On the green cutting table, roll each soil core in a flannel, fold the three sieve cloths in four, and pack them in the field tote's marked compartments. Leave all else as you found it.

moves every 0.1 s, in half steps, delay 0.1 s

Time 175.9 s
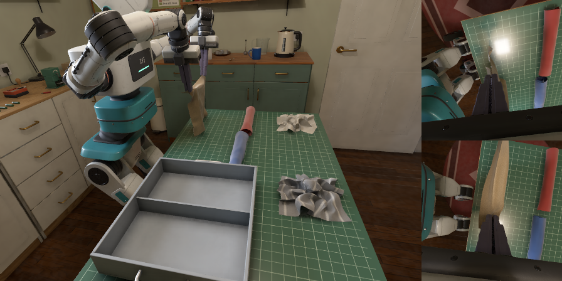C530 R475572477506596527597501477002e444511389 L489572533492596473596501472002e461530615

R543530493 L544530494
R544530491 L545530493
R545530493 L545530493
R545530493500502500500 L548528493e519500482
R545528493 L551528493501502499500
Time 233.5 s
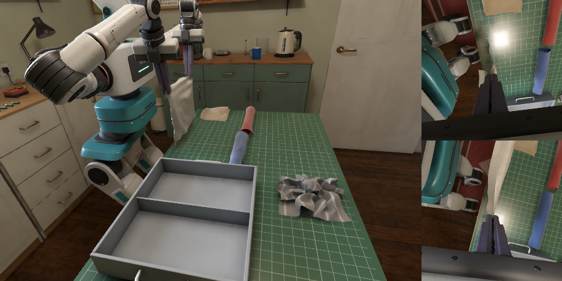C530 R459561444503596528599500488002e421526366 L473561500494596473597500477002e476515591

hold
hold
hold
hold
hold
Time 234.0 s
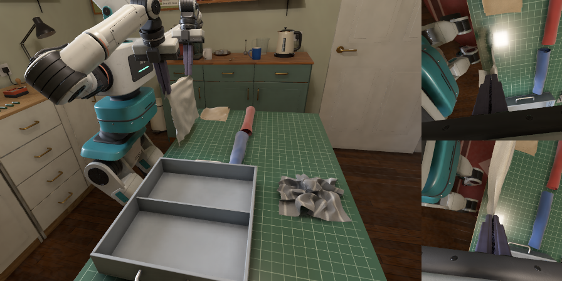C530 R459561444503596528599500488002e421526366 L473561500494596473597500477002e476515591

hold
hold
hold
hold
hold
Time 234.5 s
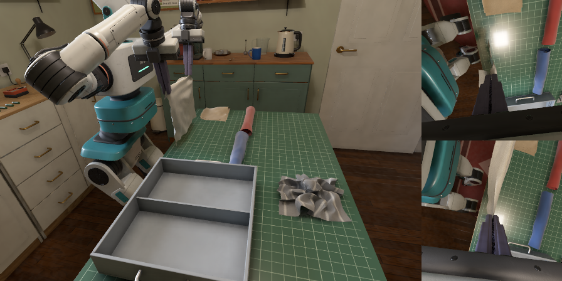C530 R459561444503596528599500488002e421526366 L473561500494596473597500477002e476515591

hold
hold
hold
hold
R503508500500502500500 L503508503
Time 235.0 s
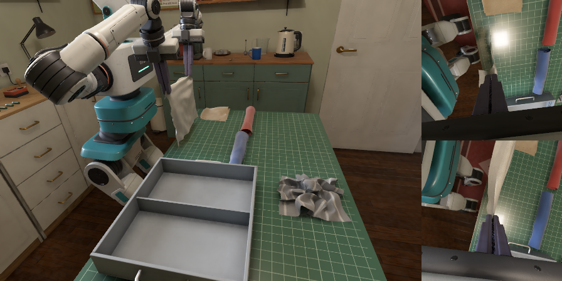C530 R459561444503596528599500488002e421526366 L473561500494596473597500477002e476515591

R508518500500504500500 L507518502
R514528500500504500500 L511528500e501508504
R520534498500504500500 L518534499
R531536498 L530536499
R541536497 L541538500
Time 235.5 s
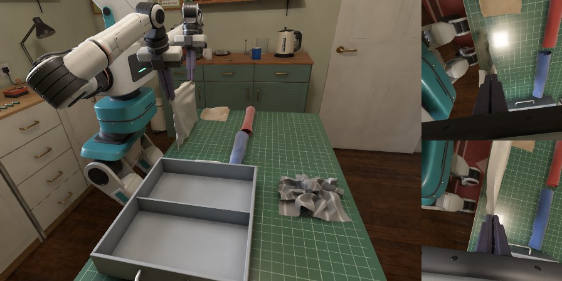C530 R462567444504596528599500484002e421528366 L476567500493596473597500477002e477517591

R545536499 L547538500
R547536500 L547536500
R548536499 L547534500
R550534497 L550536500
R551534499 L551536499e507514496
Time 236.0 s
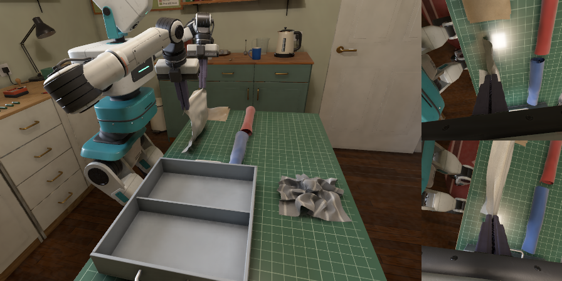C530 R475577443504596528599500485002e427532367 L488577499493596473597500477002e480524591

R552534500 L551536499
R552534500e528504515 L552534500
R554536499 L552536500
R552532500499502499500 L551534502
R548532499 L548530501
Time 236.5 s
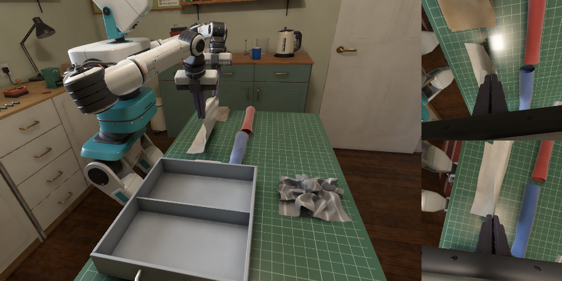C530 R488586443504596528599501484002e434535371 L502586499493596473597501477002e483529588

R547530500 L545528501
R545528499 L544528500
R538522500 L537524501
R527518499 L527518502
R514510500 L514510500
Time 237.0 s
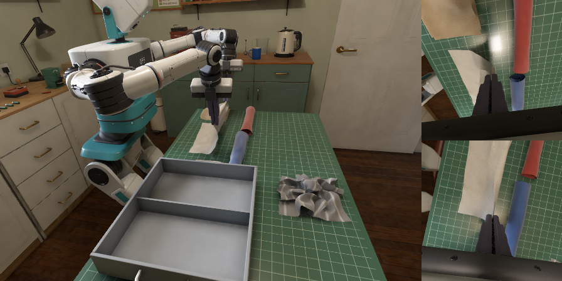C530 R500593443504596528599500484002e441537375 L513593499493596473597500477002e485533585

hold
hold
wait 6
R500502500
R503508500 L501508504500498500500
R506516503 L503516506e498500504
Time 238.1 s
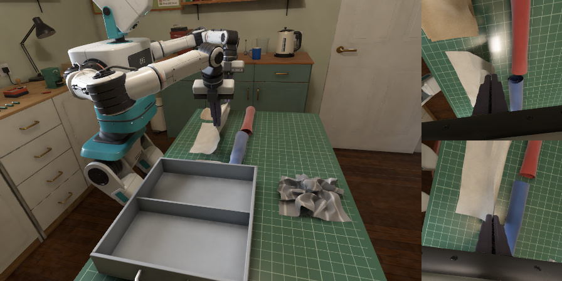C530 R501594443505596527599500484002e442538375 L514593499494596473597500477002e485534584

R507526504 L504528507500498500500
R508536506500502500500 L507534507500496500500
R507538507 L503538509500496500500
R501538507 L498536510
R494534508 L491534511500498500500
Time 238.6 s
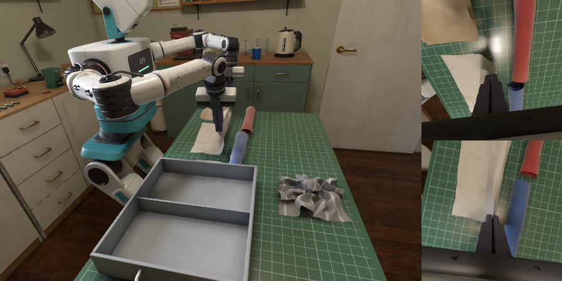C530 R503601445504596528599500483002e444541376 L515601501494596473598500479002e485537586

R487534510 L486534511
R484532509 L480532511500498500500
R480530508 L478532512
R477528508 L477530511
R477526508500498500500e493502496 L478526509e494500511
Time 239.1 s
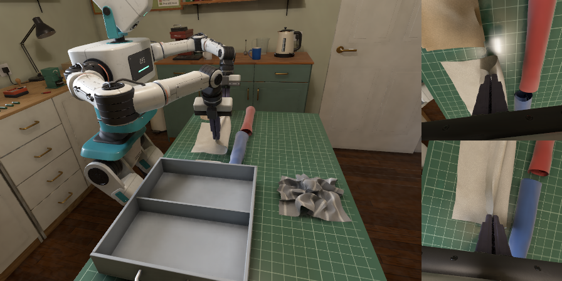C530 R500610447505596528599500483002e443545376 L512610504495596473598500481002e483541591

R477526508 L477524508e494498511
R476524506 L476524509e494508511
R474524508 L476526509
R476524506 L474524508
R481518504 L479518506
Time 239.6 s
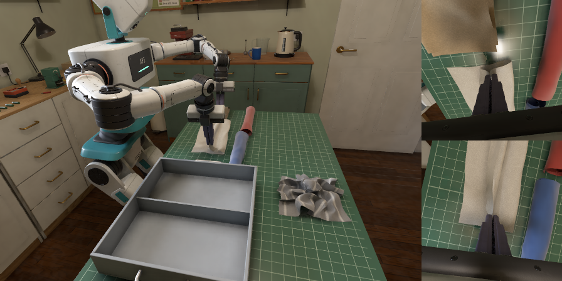C530 R492618450505596528599500484002e441547374 L505618506495596473598500481002e481543594

R486512502 L486512505
R491508503 L494506503
R497504500
hold
hold
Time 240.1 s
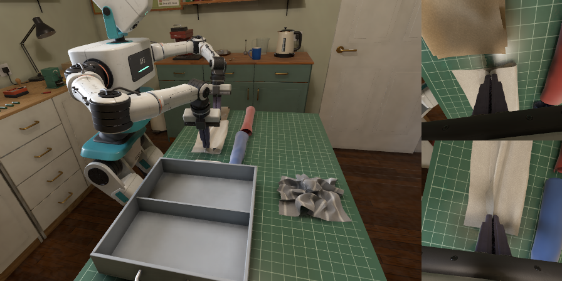C530 R489621451505596528599500484002e440548373 L501621507494596472598500481002e481544596

R504500499 L501502501
R510502499 L504504502
R514506500 L508506503
R516508502 L510508505
R516510502 L510512505
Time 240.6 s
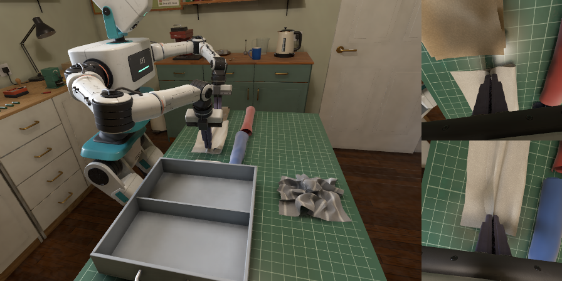C530 R491622451504596528599500484002e441549374 L502621507494596472598500481002e481545596

R514514500 L508516503
R510514499 L503520503
R506510500 L501514501
R503506500 L501506501
R501506499
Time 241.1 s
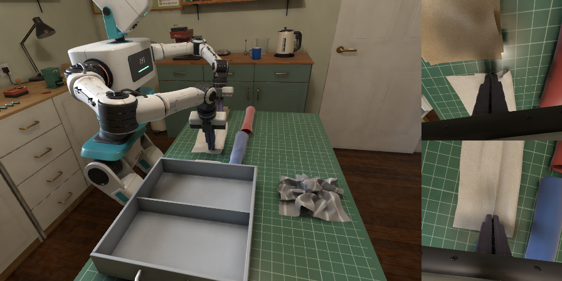C530 R494624451505596528599500484002e443550376 L504624508494596472598500481002e481546595

L501506501
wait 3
R490506501499500501540 L491504503501498499535
R480506502499500501540 L481504504
R473506503500500500540 L477504505
R473506503500500500540 L479504506
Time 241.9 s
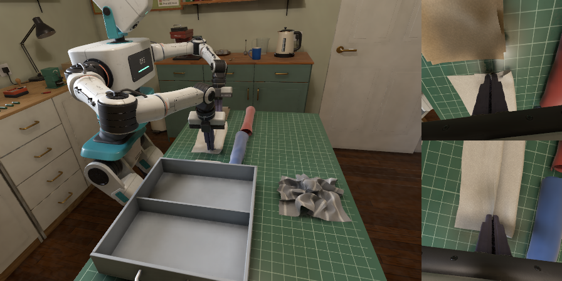C530 R493624451504596527599500484002e442550375 L502624508495596473598499482010e480546596

R479506504500500503540 L481502504
R486504502500500503524 L486502502
R489504502500500500500 L490502501
R491504503 L490502501
R493504501
